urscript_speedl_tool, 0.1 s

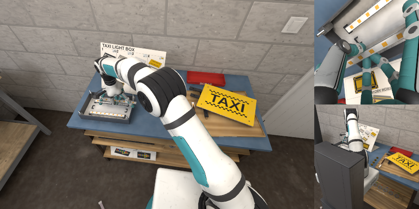R -225 686 543, 1 100 1, 12 -1 99, 14, tips 0 -16 146, 90 -29 145, 8 12 146, -8 12 146, -96 -31 142. Base. Head 8 53. Camera 796, 0 80 60, 100 0 0

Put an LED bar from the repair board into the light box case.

speedl(in_tool([0.163, 0.008, 0.085, 0.03, -0.01, 0.04]), a=5)
rq_move(255)
set_thumb([0.000, 0.000, 0.000])
set_index([0.000, 0.000, 0.000])
set_middle([0.000, 0.000, 0.000])
set_ring([0.000, 0.000, 0.000])
set_little([0.000, 0.000, 0.000])
set_base([0.000, 0.000, 0.00])
set_head([0.00, 0.00])
